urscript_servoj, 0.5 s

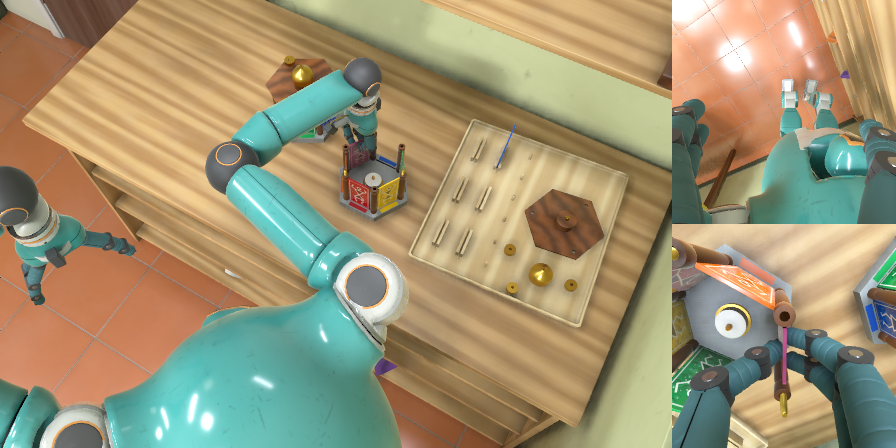R joints 114 1 108 106 94 88 92, 455 -428 110, 7 0 -100, 99 9 7, 0, tips 0 -8 145, 12 7 146, -12 6 145. L joints 130 72 -58 121 -47 106 -1, 300 146 377, 0 0 -100, 0 -100 0, 126, tips 0 75 145, 12 -74 147, -12 -74 147. Torso joints 438. Base. Camera -225 -51 1257, 41 -19 -89, -47 -88 -3
servoj([1.9943, 0.0090, 1.8851, 1.8443, 1.6437, 1.5410, 1.6026]) # right
rq_move(255) # right
set_thumb([0.000, -0.008, 0.145]) # right
set_index([0.012, 0.007, 0.146]) # right
set_middle([-0.012, 0.006, 0.145]) # right
servoj([2.2744, 1.2490, -1.0145, 2.1070, -0.8189, 1.8482, -0.0214]) # left
rq_move(0) # left
set_thumb([0.000, 0.075, 0.145]) # left
set_index([0.012, -0.074, 0.147]) # left
set_middle([-0.012, -0.074, 0.147]) # left
set_torso([0.438])
set_base([0.000, 0.000, 0.0000])

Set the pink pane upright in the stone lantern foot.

servoj([1.9927, 0.0087, 1.8864, 1.8441, 1.6457, 1.5404, 1.5933]) # right
rq_move(241) # right
set_thumb([0.000, -0.014, 0.145]) # right
set_index([0.012, 0.013, 0.147]) # right
set_middle([-0.012, 0.012, 0.146]) # right
